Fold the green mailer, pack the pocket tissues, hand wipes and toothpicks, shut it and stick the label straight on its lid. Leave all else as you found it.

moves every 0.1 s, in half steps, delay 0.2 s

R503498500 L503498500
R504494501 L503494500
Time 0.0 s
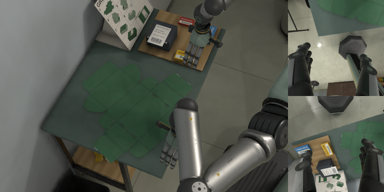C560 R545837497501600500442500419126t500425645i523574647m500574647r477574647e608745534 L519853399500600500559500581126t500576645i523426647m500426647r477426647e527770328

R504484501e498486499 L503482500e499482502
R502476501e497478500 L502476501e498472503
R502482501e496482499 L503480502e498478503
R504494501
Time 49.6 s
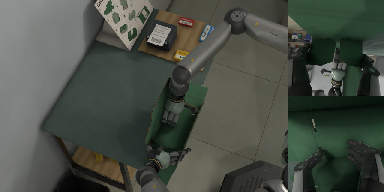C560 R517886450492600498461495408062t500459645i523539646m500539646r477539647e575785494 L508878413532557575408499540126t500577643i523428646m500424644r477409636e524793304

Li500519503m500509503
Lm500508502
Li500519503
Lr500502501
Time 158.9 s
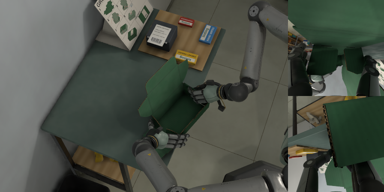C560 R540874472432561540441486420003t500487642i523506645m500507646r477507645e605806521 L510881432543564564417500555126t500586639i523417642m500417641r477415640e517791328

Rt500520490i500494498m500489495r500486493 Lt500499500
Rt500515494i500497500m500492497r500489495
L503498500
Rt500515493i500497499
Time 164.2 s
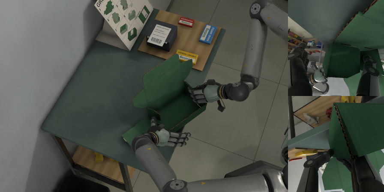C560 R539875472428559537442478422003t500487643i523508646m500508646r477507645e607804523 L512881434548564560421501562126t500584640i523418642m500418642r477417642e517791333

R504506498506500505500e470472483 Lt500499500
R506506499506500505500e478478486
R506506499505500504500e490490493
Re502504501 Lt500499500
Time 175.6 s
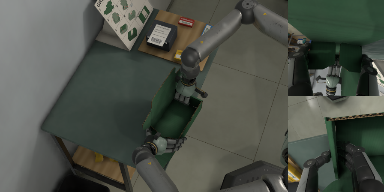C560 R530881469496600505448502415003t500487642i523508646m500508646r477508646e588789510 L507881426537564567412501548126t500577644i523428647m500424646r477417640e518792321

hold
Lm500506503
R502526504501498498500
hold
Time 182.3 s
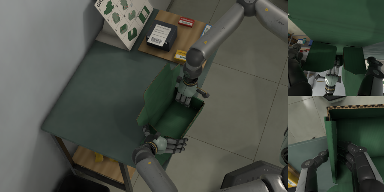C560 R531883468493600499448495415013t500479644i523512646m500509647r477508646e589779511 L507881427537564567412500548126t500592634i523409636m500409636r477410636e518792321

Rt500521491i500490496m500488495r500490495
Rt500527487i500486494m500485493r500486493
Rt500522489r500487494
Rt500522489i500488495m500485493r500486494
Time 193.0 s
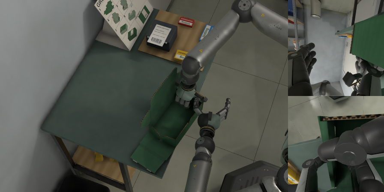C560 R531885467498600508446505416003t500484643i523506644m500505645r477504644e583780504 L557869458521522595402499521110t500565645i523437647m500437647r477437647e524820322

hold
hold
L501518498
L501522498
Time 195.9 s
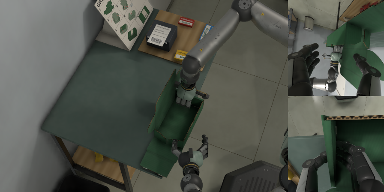C560 R531885467497600507463505407004t500484642i523507645m500505645r477504645e583779505 L529863407503547588400503502092t500557645i523446647m500446647r477446647e545795276

L482514450497472488500i500499500m500499500
L494514458499468487500r500498500
L496512462502468487500
Ri500488494m500487494 L497514463502466487500
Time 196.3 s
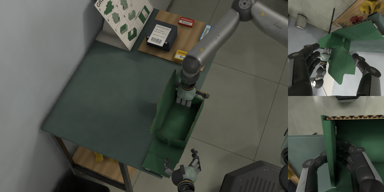C560 R531885467497600506464505407004t500484642i523507645m500505645r477504645e583779505 L521865391492551586402511484088t500554645i523449647m500448647r477448647e556793268

L497514463502466487500
L497514463502466487500
L499514464501468488500
L504520471501470488500
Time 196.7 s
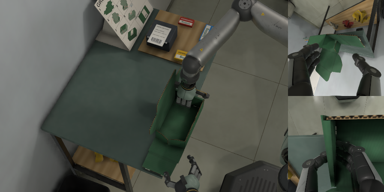C560 R531885467497600506464505407004t500484642i523507645m500505645r477504645e583779505 L519869383476551583411521461090t500555645i523447647m500447647r477447647e564792263

L510528480501472488500
L512530484501472488500
L512530487501472488500
L514530488501472488500
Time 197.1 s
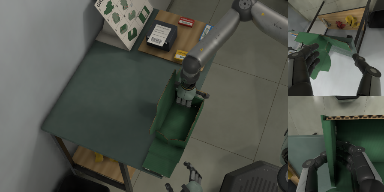C560 R531885467497600506464505407004t500484642i523507645m500506645r477504645e583779505 L519873376463553576424530442090t500555645i523447647m500447647r477447647e568792261

L514530488501472488500
L514528488500472490500
L514526488502474491500
L509516492501484496500
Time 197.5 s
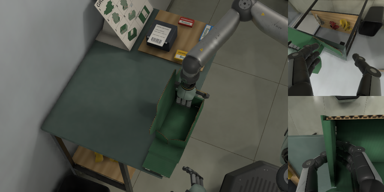C560 R531885467497600506464505407004t500484642i523507645m500506645r477504645e583779505 L521880373453556568441537428090t500555645i523447647m500447647r477447647e565794263

hold
hold
L503498502500500500500
Rt500518492i500491495m500489495r500491496
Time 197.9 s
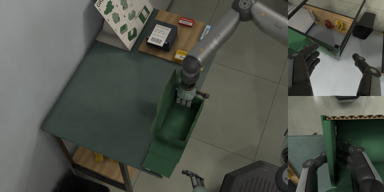C560 R531885467497600506464505407004t500484642i523507645m500505645r477504645e583779505 L523884371447558562452540422090t500555645i523447647m500447647r477447647e562797264

R503498500t500506498i500497499m500496499r500497499
R503496500t500499500i500501500m500501500r500501500
R502494501
R502494501i500501500m500501500r500501500
R504492498498508496500t500500499m500501500r500501500
R506490495497514490500t500498500i500503500m500503500r500503500
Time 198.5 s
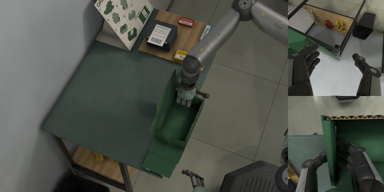C560 R531885467497600507464505407008t500482643i523509645m500507646r477506645e583779505 L523884371447558562452540422090t500555645i523447647m500447647r477447647e562797264

R505490494496510492500t500492501i500509500m500510500r500510500
R501494496t500485501i500515501m500516500r500520500
R500498497t500483502i500517501m500519501r500521501e493496490
R501498496t500484501i500516501m500517501r500518501 L502504501500498500500
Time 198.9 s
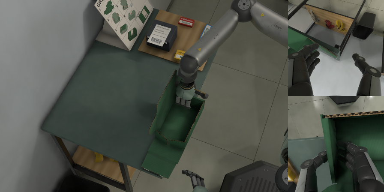C560 R531883466502600504458505409017t500478643i523513645m500512646r477511645e582779504 L523884371447558562452540422090t500555645i523447647m500447647r477447647e562797264

R499498494t500486501i500515500m500515500r500514501 L500528497501490496500
R499500494t500489500i500512500m500512500r500510500 L498556496500484493500e468542526
R499502494t500494500r500507500 L489570502500486493500
R499502494m500504500 L481568509499492494500
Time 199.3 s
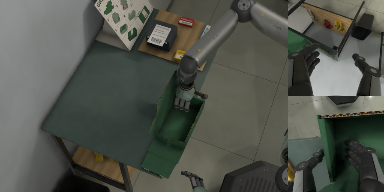C560 R531883465502600504458505409054t500461645i523532647m500532647r477533646e582778503 L522888371446559560456541420090t500555645i523447647m500447647r477447647e560798265

R501502496t500501500 L469554515
R501506496 L465542517
R501510496t500502500 L457530521
R501512496t500503500 L455516521
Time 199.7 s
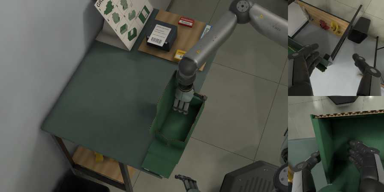C560 R530884464502600504458505409063t500457645i523538646m500538647r477538646e581778502 L517902373444560557462543418090t500555645i523447647m500447647r477447647e553808272

R501512498 L472504514
R502514501 L494496505
R502518501 L502474501
R503522502i500502501m500502501r500502501 L500450500
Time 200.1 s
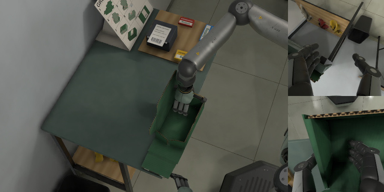C560 R530885463502600504459505409060t500460645i523537646m500537646r477537646e580780501 L509905376445560557462543418090t500555645i523447647m500447647r477447647e549811277

R503522502i500503501 L499440502499500502500
Rm500504501r500504501 L498438503496502502500
R504522505i500505502m500505502r500505502 L497438508496508502500
L497438510495512504500
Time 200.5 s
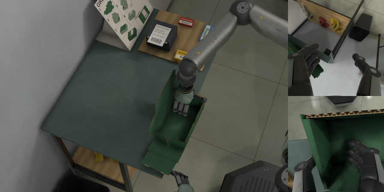C560 R529886462501600502459503409058t500460645i523535645m500535646r477535646e581781501 L509895376444560557461542418090t500555645i523447647m500447647r477447647e551806273

Ri500506502m500506502r500506502 L497440518496518502500
Ri500506502m500506502r500506502 L497444525497524500500
Ri500507502m500507502r500507502 L496448532498528499500r500498499
L494454535501530498500
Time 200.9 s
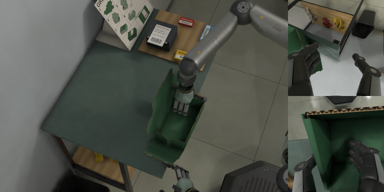C560 R530886463501600502459502409058t500460645i523536646m500536646r477536646e581781502 L509882379449561561452538421090t500555645i523447647m500447647r477448647e555799269

Ri500507502 L492460541504532498500
Rm500507501r500507501 L489468542504530495500r500497500
L494480528504520495500
Ri500508501m500508501r500508501 L497492510
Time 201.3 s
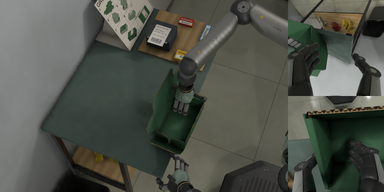C560 R530886463501600502459502409059t500460645i523537646m500537646r477537647e581781502 L508873387465561571436539434089t500555645i523447647m500447647r477448646e555796269

hold
hold
L494488525498504499500t500498500i500501500m500502500r500501500e476496519
Rr500508501 L487478548496508495500t500495500i500505500m500505500r500505500
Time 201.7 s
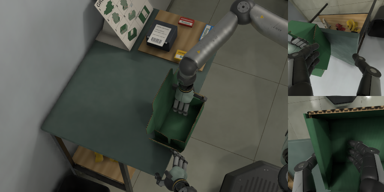C560 R530886463501600502459502409060t500460645i523537646m500537646r477537646e581781502 L507871389470560574432541439089t500555645i523447647m500447647r477446647e553796270

L481476556495506494500
Ri500508501m500508501 L482482554493504492500t500500499i500501500m500501500r500501500
Ri500508502m500508502 L484484553492502491500t500494500i500502500m500503500r500502500
Ri500508502 L488484553487498491500t500487500i500506500m500507500r500506500
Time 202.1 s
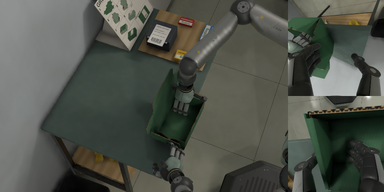C560 R530886463501600502459502409060t500460645i523538646m500538646r477537646e581781502 L504867398475563574431542441082t500551645i523451647m500451647r477451647e546795276

L502474551481492489500t500476498i500512500m500512500r500511500
Rr500508501 L518464550475488484500t500469495i500517499m500517499r500516499
Rm500509501 L524468545471486481500t500470493i500518498m500519498r500519498
L525480541472486477500t500477493i500517497m500518497r500519497e445456598
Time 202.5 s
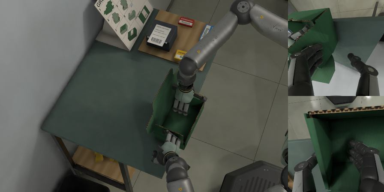C560 R530886463501600502459502409060t500460645i523537647m500537647r477538647e581781502 L504863409479572566437541435060t500537645i523459647m500459647r477458647e535793287

Ri500509501 L525496541475486474500t500515503i500496501m500496501r500497501
L524506542479486472500i500488502
L522524538481490471500i500484503
L519538531484494471500i500485502
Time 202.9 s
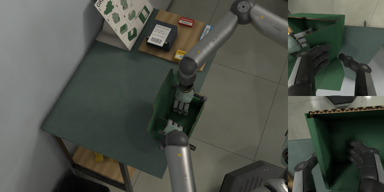C560 R530886463501600502459502409060t500460645i523538647m500538647r477539647e581781502 L510860418488586549451538421032t500521642i523475645m500472646r477472646e523785307

L512546524488500476500i500487501
Rr500506501 L507550518490504483500i500491500
L502552507492504491500
L498548499491502498500i500498500
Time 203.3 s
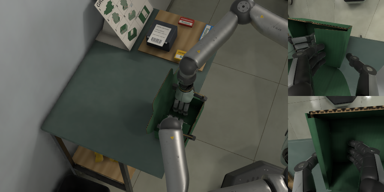C560 R530886463501600502459502409061t500460645i523538647m500538647r477539647e581781502 L513868424504592540460538416055t500537645i523460647m500464647r477464647e518786322

L498530496i500505500
Rr500505501 Li500507500
hold
Lm500501500
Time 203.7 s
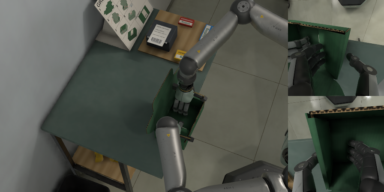C560 R530886463501600501459502409061t500460645i523538647m500538647r477539647e581781502 L513876424507593535460535415056t500538645i523459647m500463647r477464647e517790327

Ri500508501 L500504500497500500500t500498500i500500499r500502500
Rm500507501 L500508500492500504500t500495500i500500499m500500499r500505500
Ri500507501r500504501 L500512500487500508500m500500499e493486537
L498514499484500508500t500495500m500499500r500500499
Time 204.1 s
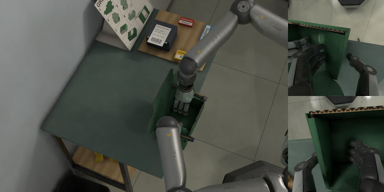C560 R530886463501600502459502409061t500460645i523538647m500538647r477539647e581781502 L513876424506594534460534415056t500537645i523461646m500464647r477464647e517790327

L495514496482500507500t500495500i500500501m500500501r500499500
L494514495481500509500t500495500
L494512495481500509500t500495500
Rr500503501 L494512495482500507500t500495500
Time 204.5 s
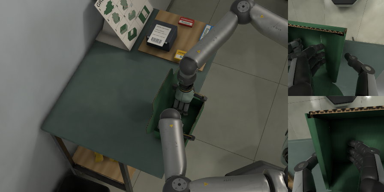C560 R530886463501600502459502409061t500460645i523538646m500538647r477539647e581780502 L513879423501597523458521412051t500532645i523461646m500463647r477465646e516787335

L494512495482500507500t500495500
L495510494483500510500t500495500
L495508494484500508500t500495500
L495506496489500504500t500495500
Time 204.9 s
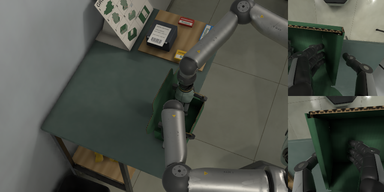C560 R530886463501600502459502409061t500460645i523538646m500538646r477539647e581780502 L512881422495599510457507410046t500526645i523461647m500463647r477464647e516786344

Lt500495500
L498496499508498496500t500495500
L500492500519498491500t500495500
Rr500502501 L500494497524500488500t500495500r500501500
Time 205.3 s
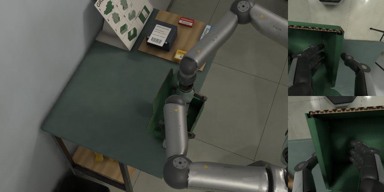C560 R530886463501600501459502409061t500460645i523538646m500538646r477539647e581780502 L511882422492600505457501410040t500521645i523461647m500463647r477464647e517785350

L500496497527500487500t500495500r500501500
L498498499519500491500t500495500m500501500
L498500499505500496500t500499500
Ri500507502r500502502 L500504503489500504500t500490496i500506499m500507499r500507499
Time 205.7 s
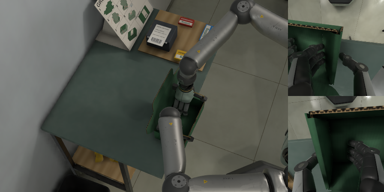C560 R530886463501600502459502409061t500460645i523538646m500538646r477539647e581780502 L511881422500598522459520411036t500516645i523461647m500462647r477463647e516788337

L500508503479500512500t500480490i500512498m500513498r500513498
L500512503476500512500t500473485i500516497m500517497r500517497
R503524500 L501514506480500510500t500477486m500513497r500513497
Ri500509501m500507501r500503501 L503516510485500507500t500477488i500512498m500512497r500513497e506492556
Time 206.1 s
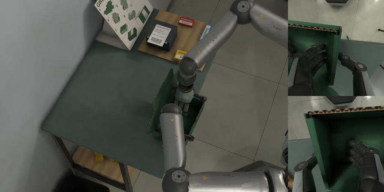C560 R530885463501600502459502409061t500460645i523537647m500538647r477538647e581780502 L511882421495599513458509410023t500510643i523468646m500469646r477469646e516787341

L502522507486500505500m500512498e506502549
Ri500510501m500506501r500504501 L501522506490500503500t500477487m500512498e503510532
L502524504e503512520
Ri500510501 L500524503t500476486
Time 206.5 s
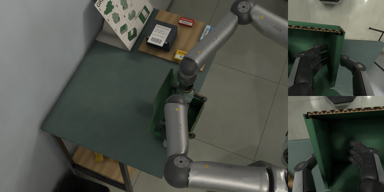C560 R530885463500600502459502409062t500460645i523537647m500539647r477537647e581781502 L511882421490600503458498409019t500509643i523472645m500472645r477473645e517785351

Rm500505501
Rr500504500
Ri500511501 L500520503500500500500
Rm500504501 L500508503506500495500
L500498503513500492500
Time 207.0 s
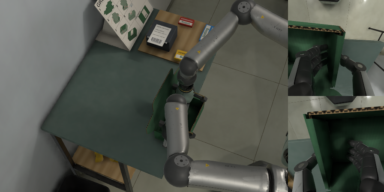C560 R530885463501600502459502409062t500460645i523537647m500539647r477538647e581781502 L511882421491600502458498409019t500509643i523472645m500472645r477473645e517785352

L502494504520500490500
Ri500511501m500503501 L504492505526500489500
L505488506529500487500t500476487i500508498m500510498r500511498
Ri500512501m500503501 L506486509526500489500i500507498r500511497
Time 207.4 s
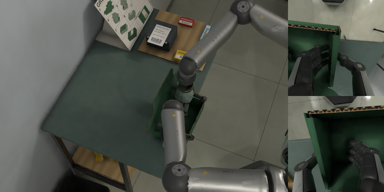C560 R530886463501600501459502409062t500460645i523537647m500539646r477538646e581781502 L511882421495599511458508410013t500507642i523476645m500475645r477475645e516787343

Rr500505501 L504486511516502492500t500477487m500509497r500511497
Lt500478487i500506499m500507498
Ri500513501 Lt500478487i500506499m500507498r500509498
Rm500503502
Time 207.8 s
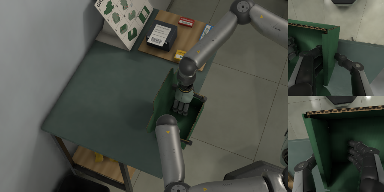C560 R529885463501600502459502409061t500460645i523537646m500539646r477537646e581780503 L510881420503597526459525412004t500503642i523481644m500481644r477480645e517790331

Ri500514501r500506501 Lt500477486
Lr500509497
Rm500502502
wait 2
Rr500507501 L506496512491500506500
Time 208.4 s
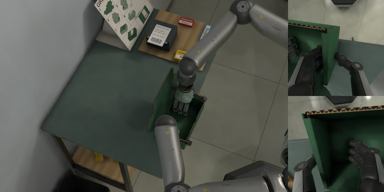C560 R529885463501600502459502409061t500460645i523538646m500538646r477537646e581780502 L510881420503597526459525412004t500503642i523482645m500481645r477480645e517790331

Rr500507502 L504500511479500512500
L503504510476500512500
Ri500511501 L503508510478500513500
Ri500508501r500506501 L501516508478500513500e506486576
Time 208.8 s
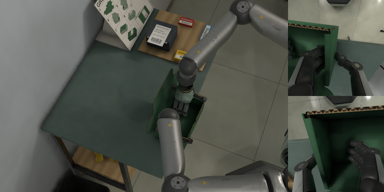C560 R529886463501600502459502409061t500460645i523541647m500538647r477538647e581780502 L510882420498599516458514410004t500502643i523481645m500481645r477480645e516788337

L501520508478500509500r500510497e507482575
Ri500506501 L501520508485500507500m500508498r500509497
hold
Ri500505501m500501501 L501520506
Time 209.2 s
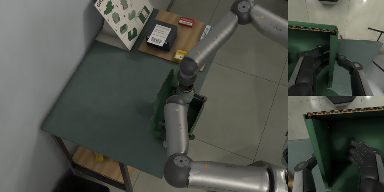C560 R530885463501600502459502409061t500460645i523542647m500539647r477539647e581781502 L511882420490599501458496409003t500501642i523480645m500480644r477480645e517784351

Ri500504501
R503522500507500498500i500503501 L501518506498500499500t500481488i500506498m500507498r500508498
R506510499503500502500 L500512503t500484491i500504499m500505499r500506499
R509498502500502507500t500502500i500502501m500499500r500501500 L499506502500500500500t500486493i500502500m500504500r500505500
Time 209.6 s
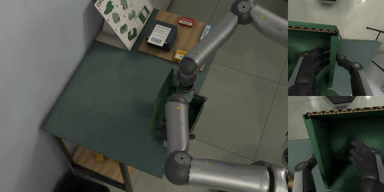C560 R530885463500600502459502409061t500460645i523541647m500539647r477538647e581780502 L511883420489599500458495409003t500501642i523480645m500480644r477480644e517783353

R509490502t500505500i500496500m500495499r500496499 Lt500488494i500501500m500503500r500504500
R508484503i500496499m500495499r500496499 L503506500t500490495m500503500
R506486505t500505500m500495499r500495499 Lt500491496r500504499
R506492505t500505500i500495500m500495500r500495500 Lt500492496
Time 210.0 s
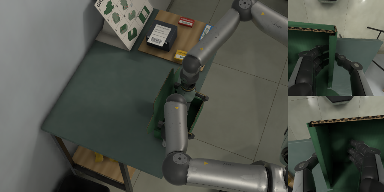C560 R530884463497600501458499409056t500462645i523541647m500536647r477539647e584780505 L510882420489599501457496410004t500501642i523478645m500478645r477478645e517783352

R504496505t500505500i500495500m500495500r500495500
R504498505t500505500i500495500m500495500r500495500 Lt500493497i500502500m500503499
R505500506t500505500i500495500m500495500r500495500
R505500506t500505500i500495500m500495500r500495500 Lr500504499
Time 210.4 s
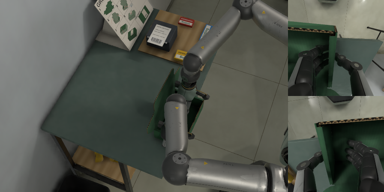C560 R531883464497600501458500409046t500467645i523535647m500531646r477534647e584779506 L510882420489599501458496410005t500501642i523478645m500478645r477478645e517783352

R504500505t500505500i500495500m500495500r500495500 Li500503499m500504499r500505499
R504500505t500505500i500495500m500495500r500495500
R504500505t500505500i500495500m500495500r500495500
R504498505t500505500i500495500m500495500r500495500
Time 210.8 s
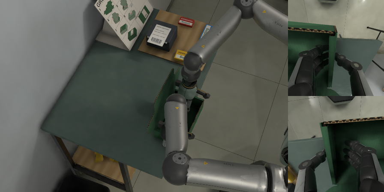C560 R532883466497600502458500409035t500473645i523530647m500525646r477529647e585779507 L510882420489599501458496410005t500501642i523478645m500478645r477478645e517783352

R504498505t500505500i500495500m500495500r500495500
R506500505t500505500i500495500m500495500r500495500
R506500505t500505500i500495500m500495500r500495500
R504500505t500505500i500495500m500495500r500495500
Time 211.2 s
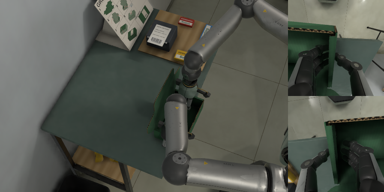C560 R532883467497600502458500409024t500478645i523524647m500519646r477523647e586778508 L510882420489599501458496409005t500501642i523478645m500478645r477478645e517783352

Rt500505500i500495500m500495500r500495500
R503496500t500505500i500495500m500495500r500495500 L504504498
R503486500t500505500i500495500m500498500r500495500 L504490498e502482507
R503476500t500505500i500495500m500501500r500495500e503484500 L504476498e504466508
